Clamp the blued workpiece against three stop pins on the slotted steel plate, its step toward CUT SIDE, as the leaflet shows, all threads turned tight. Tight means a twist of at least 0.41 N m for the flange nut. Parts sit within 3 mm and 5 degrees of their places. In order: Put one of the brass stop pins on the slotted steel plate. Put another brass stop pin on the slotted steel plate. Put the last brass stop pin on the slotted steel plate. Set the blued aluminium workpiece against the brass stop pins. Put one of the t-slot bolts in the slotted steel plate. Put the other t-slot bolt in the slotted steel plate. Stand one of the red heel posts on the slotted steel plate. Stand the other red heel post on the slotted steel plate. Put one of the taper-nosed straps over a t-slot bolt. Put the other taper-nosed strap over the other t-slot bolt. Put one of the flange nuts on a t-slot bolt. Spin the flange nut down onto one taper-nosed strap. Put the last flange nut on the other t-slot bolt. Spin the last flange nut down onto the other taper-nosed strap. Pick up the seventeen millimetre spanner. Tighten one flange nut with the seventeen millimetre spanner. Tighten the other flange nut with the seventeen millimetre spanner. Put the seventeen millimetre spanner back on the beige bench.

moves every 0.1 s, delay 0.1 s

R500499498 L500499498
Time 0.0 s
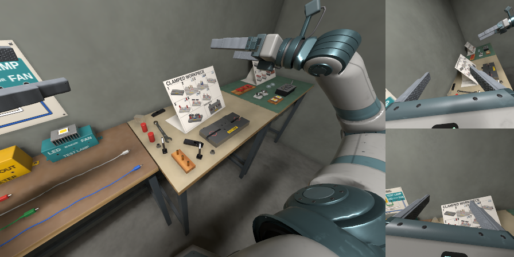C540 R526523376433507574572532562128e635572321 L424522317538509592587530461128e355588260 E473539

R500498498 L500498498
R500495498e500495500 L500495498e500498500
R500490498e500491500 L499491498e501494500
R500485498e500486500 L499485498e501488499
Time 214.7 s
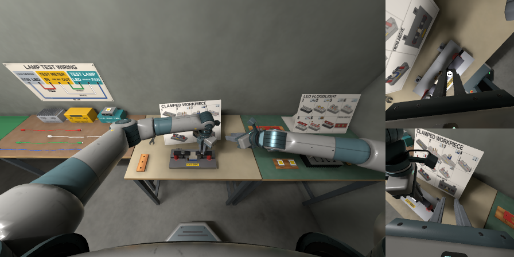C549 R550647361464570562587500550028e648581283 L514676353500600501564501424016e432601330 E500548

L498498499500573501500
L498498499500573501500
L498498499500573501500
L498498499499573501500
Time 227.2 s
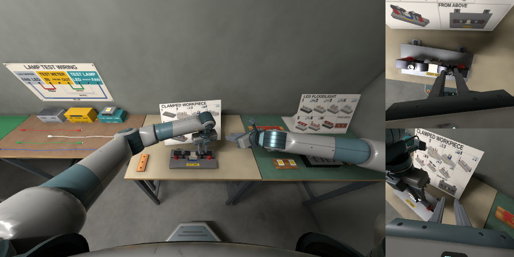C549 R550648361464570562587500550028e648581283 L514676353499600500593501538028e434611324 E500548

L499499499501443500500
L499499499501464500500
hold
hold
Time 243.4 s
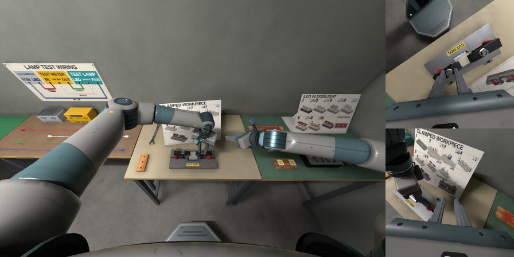C549 R550647361464570562587500550028e648581283 L513677353499600500409499541028e434583336 E500548

L499477498
L497470498
L494471498500498500500
L486479497500494500500
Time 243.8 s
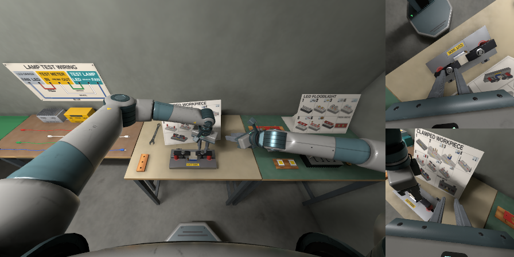C549 R550647361464570562587500550028e648581283 L513670353499600500409499541028e433579337 E500548

L477487498500491500500
L467494496500486500500
R498499499 L459495497500483500500
L453495497500480500500
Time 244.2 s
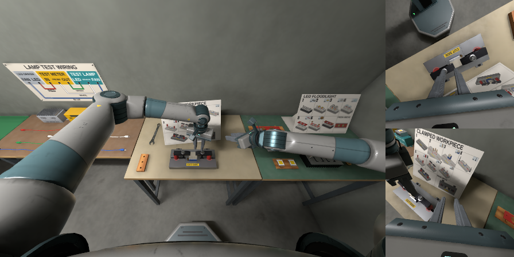C549 R550647361464570562587500550028e648581283 L506666353499600501405499530028e427576337 E500548

L450495497499478500500
L448497497499476500500
L448498497499475500500
L449499498499475500500
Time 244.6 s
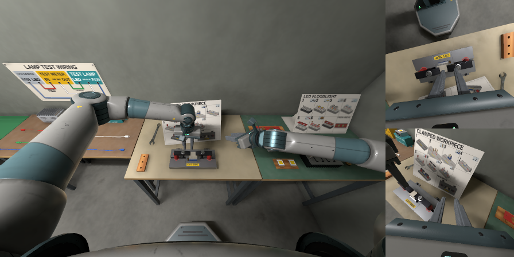C549 R550647361464570562587500550028e648581283 L490665352499600500400499506028e412575335 E500548

L450499499500475500500
L452500500500476500500
L453501500500476500500
L454502501499476500500
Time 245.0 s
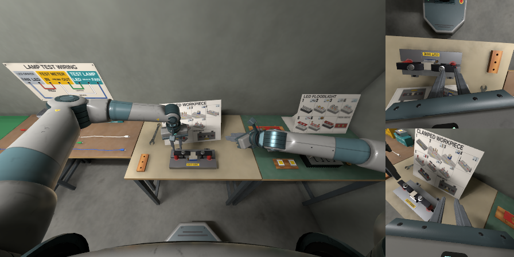C549 R550647361464570562587500550028e649581283 L474665353500600500403500477028e397575330 E500548

L455503501499475500500
L456504501500475500500
L457504502500475500500
L461504502500478500500
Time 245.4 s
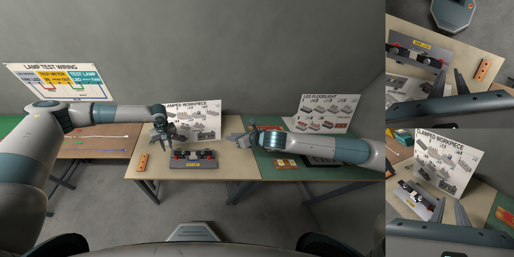C549 R550647361464570562587500550028e649581283 L459666353500600499413500451028e385576323 E500548

L465504502500480500510
L472504501500483500500
L478503501500486500500
L486502501
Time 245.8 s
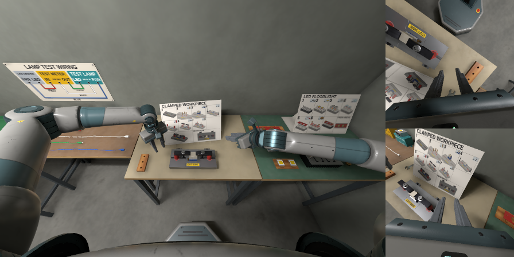C549 R550647361464570562587500550028e649581283 L449668354501600499426500433038e376576318 E500548

hold
hold
L499499499
hold
hold
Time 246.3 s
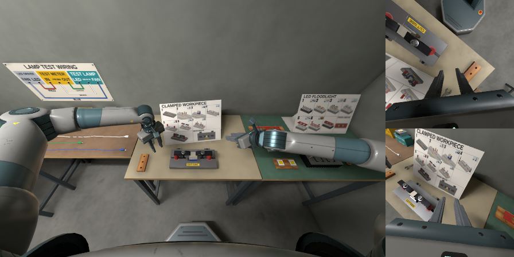C549 R550647361464570562587500550028e649581283 L446668355501600499430500429038e374577316 E500548

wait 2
B503498500
B512491500
B525481500
B536473500
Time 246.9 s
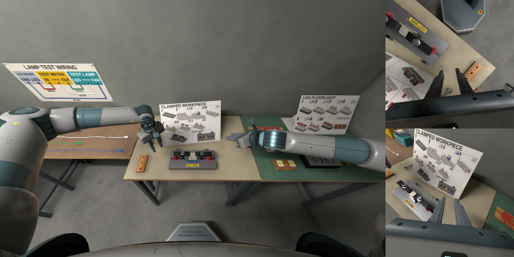C549 R551647362465570562587499550028e649581284 L447668356501600500430500429038e375577317 E500548

B541469499
B542468499
B537472500
B527479500
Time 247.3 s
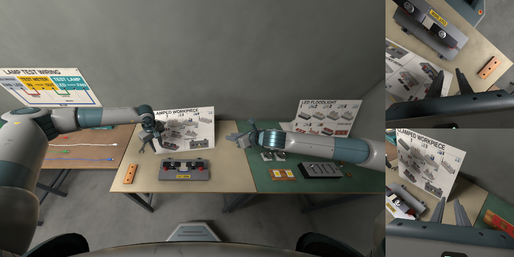C549 R550648361464571561587500550028e646581280 L446668354500600499430499429038e372577313 E500548

B514489500
hold
hold
hold
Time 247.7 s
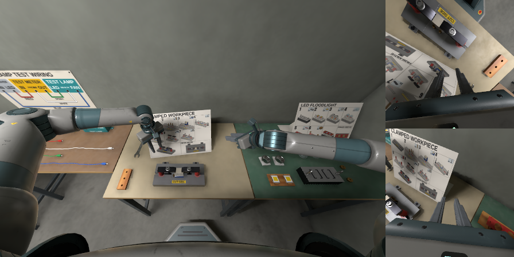C549 R549647360464570562587500550028e648581283 L445668354500600499430500429038e372576315 E500548

hold
hold
hold
hold
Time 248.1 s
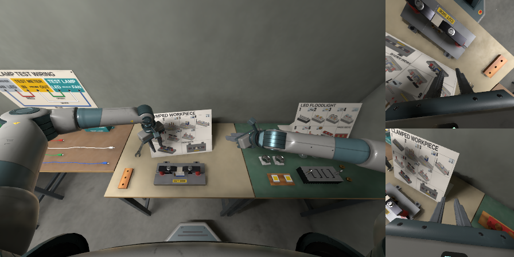C549 R550648361464570561587500550028e649581283 L446668355501600499430500429038e374577316 E500548

hold
hold
hold
hold
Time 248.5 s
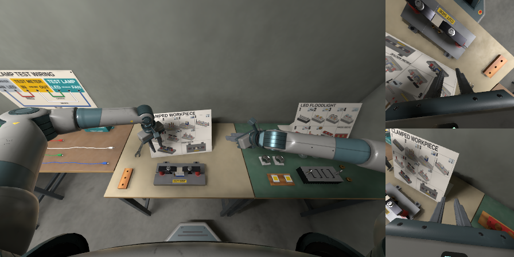C549 R550647361464570562587500550028e649581284 L446668355501600499430500429038e374577316 E500548

hold
L499499499500499500500
L493500499500496500500
L486501500500492500500
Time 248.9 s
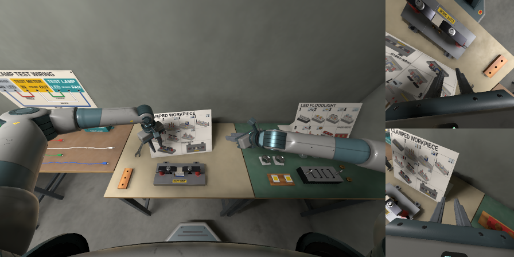C549 R550648361464570561587500550028e649581283 L446668355501600499430500428038e374577316 E500548

L479504501500487500500
L475505503500484500500
L470507504500480500500
L468507504500478500500
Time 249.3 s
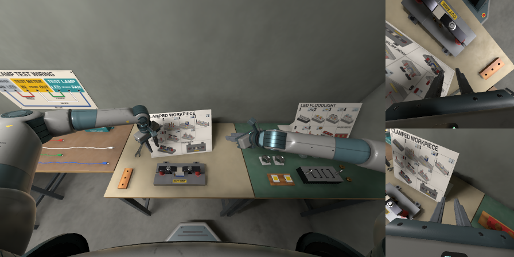C549 R550647361464570562587500550028e649581283 L439669356501600499441499419038e371577313 E500548

L467508504500477500500
L467508505501477500500
L468508506501477500500
L469509506501477500500
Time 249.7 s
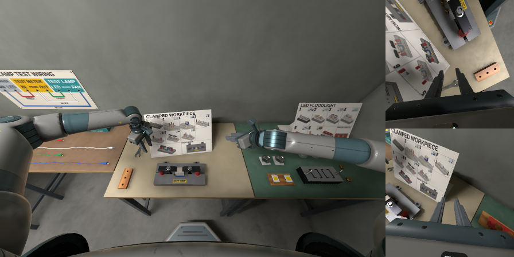C549 R550647361464570562587500550028e649581283 L429672358501600499464500407038e365578308 E500548

L469509507500476500500
L471509507500476500500
L472509508500476500500
L473509507500477500500
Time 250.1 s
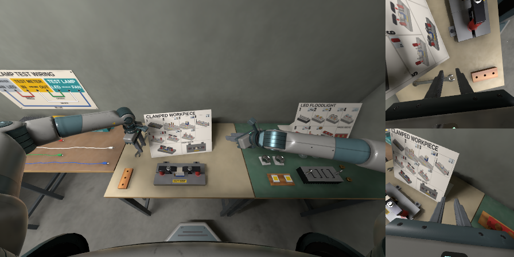C549 R550647361464570562587500550028e649581283 L419675360501600499491499400038e362580304 E500548

L474509508501477500500
L474509509501477500500
L476510509501476500500e499502498
L477509509500476500500
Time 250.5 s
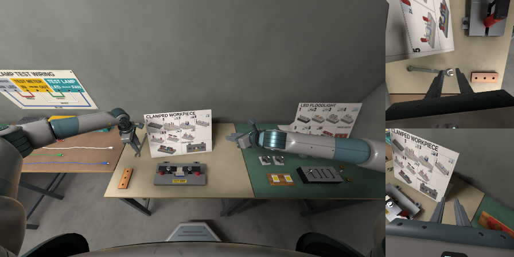C549 R550647361464570562587500550028e649581283 L410679363502600500517500401038e360581301 E500548

L478509510500476501500
L480509511500477501500
L482509511500477500500
L483508511501477500500
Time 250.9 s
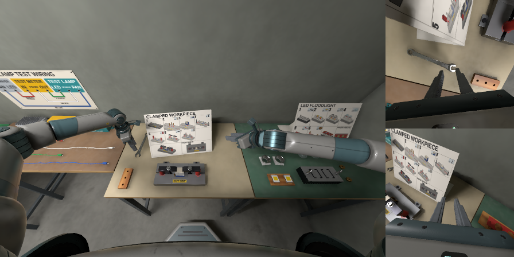C549 R550648361464570562587500550028e649581283 L403682367501600500543499410038e359582301 E500548

L484508512501477500500
L486508512501476501500
L489507513500476501500
L491506514500477501500
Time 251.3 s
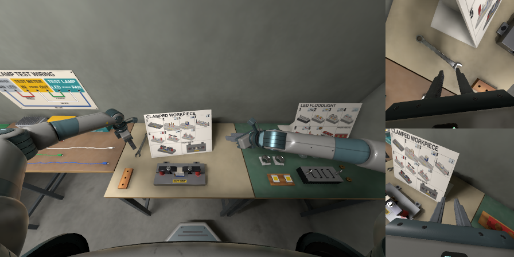C549 R550648361464570562587500550028e649581283 L398685371501600500566500425038e361584301 E500548

L494505515500477500500
L496505516500477500500
L500504516500476500500
L504503516500476501500
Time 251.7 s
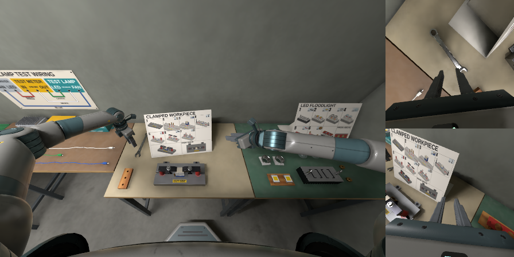C549 R550648361465570562587500550028e649581283 L396688377501600500583499445038e364586304 E500548

L508502516500477501500
L513500516500477501500
L516500514500479501500
L519499512500481501500
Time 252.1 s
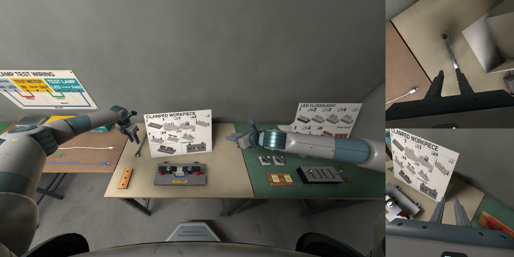C549 R550648361465570562587500550028e649581283 L399689382500600500595499469038e369588308 E500548

L518500508501485500500
L516501505501488500500
L510501501501492500500
hold
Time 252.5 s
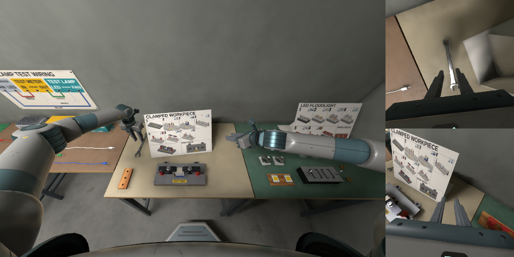C549 R550648361464570562587500550028e649581283 L405689385500600500599500486038e373590311 E500548

hold
L500499499
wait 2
L500508500
L501518500
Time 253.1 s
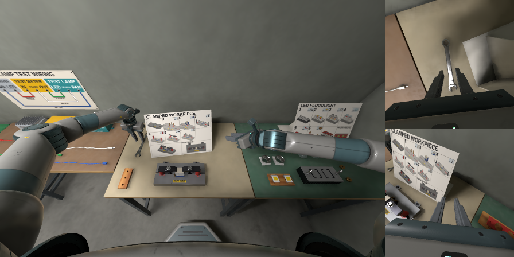C549 R550648361464570562587500550028e649581283 L405689385500600500599500488038e374590312 E500548

L501524499
L501524499
L500520499500500500500
L500517499
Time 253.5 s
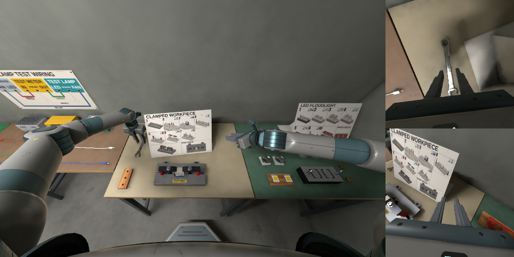C549 R550648361464570562587500550028e649581283 L406697385500600500599500488038e377594312 E500548

L500513499
L500510499
L500506499
hold
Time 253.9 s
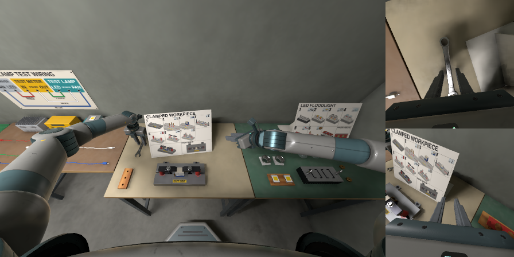C549 R550648361464570562587500550028e649581283 L406701386500600500599500488038e380597313 E500548

hold
L500499499500500500462
hold
hold
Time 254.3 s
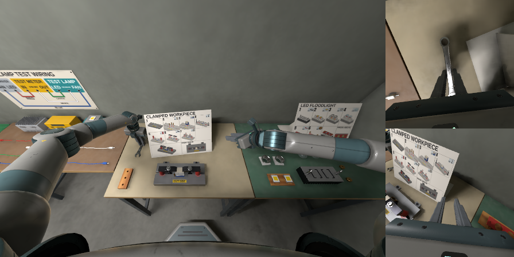C549 R550648361464570562587500550028e649581283 L406702386500600500599500488017e380597313 E500548

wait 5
L501499499
hold
hold
L499491497500499500500
L498483496500497500500
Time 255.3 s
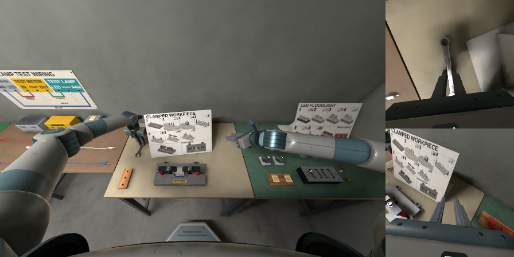C549 R550648361464570562587500550028e649581283 L406702386500600500599500488017e380597313 E500548

L496478492500495500500
L497478488500492500500
L498480482500490500500
L501480478500487500500e480487489
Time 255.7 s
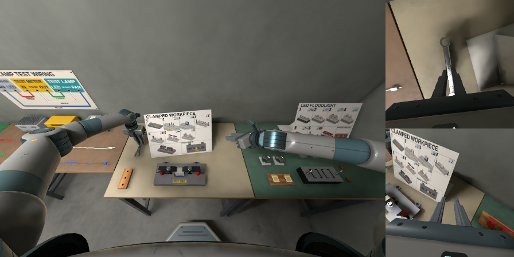C549 R550648361464570562587500550028e649581283 L405696383500600500600500495017e376594311 E500548

L504481471500484500500e478487487
L507481467500481500500
L509482463499478500500
L510482462499476499500
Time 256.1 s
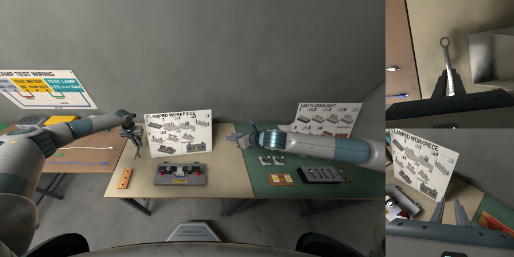C549 R550647361464570561587500550028e649581283 L406690374499600501599501513017e368589306 E500548

L510483463499475499500
L510484464500476499500
L511485466500476500500
L511485467499476500500
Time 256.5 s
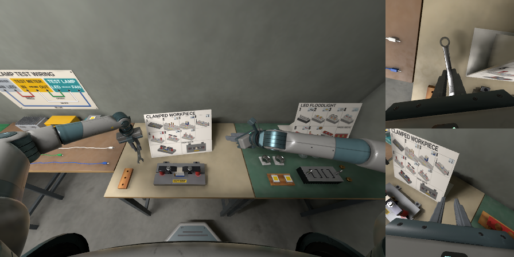C549 R550647361464570562587500550028e649581283 L409685363500600501592500540017e361587300 E500548

L512485469499475500500
L512485470499475500500
L513484471500475500500
L513484471500476500500
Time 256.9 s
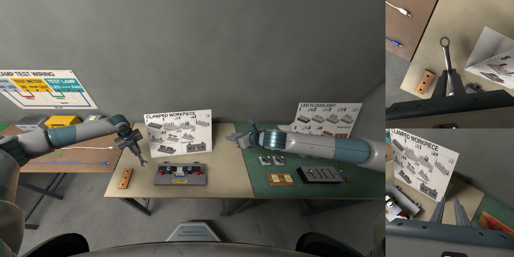C549 R550647361464570562587500550028e649581283 L413680353500600500577500564017e357586295 E500548

L514484471500476500500
L515485471500476500500e495497495
L517485471499475500500
L519485471499475500500
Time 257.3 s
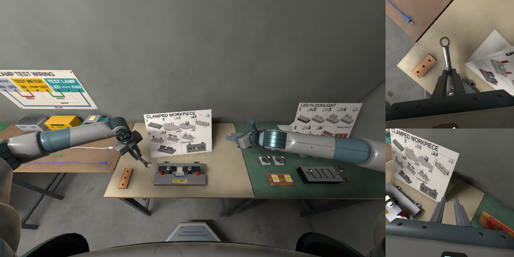C549 R550647361464570562587500550028e649581284 L418675344499600501556500583017e354586292 E500548

L521486471499475500500
L524488472500476499500
L526492474500478499500
L527497477500480500500
